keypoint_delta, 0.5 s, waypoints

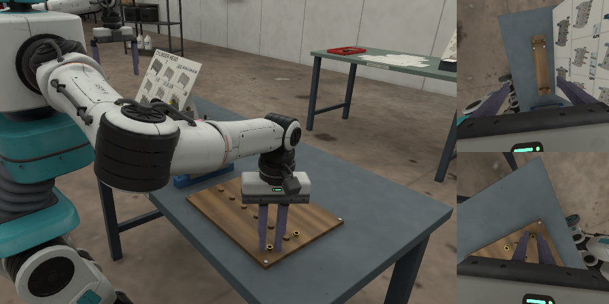R 94 488 569, 0 100 0, -100 0 -3, 22. L -409 289 1278, 0 100 0, 80 0 59, 128. Base. Camera 504, 0 43 90, 100 -1 0

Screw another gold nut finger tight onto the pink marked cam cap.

R500500500478500499521500500 L500500500499501500499500500 B500500500
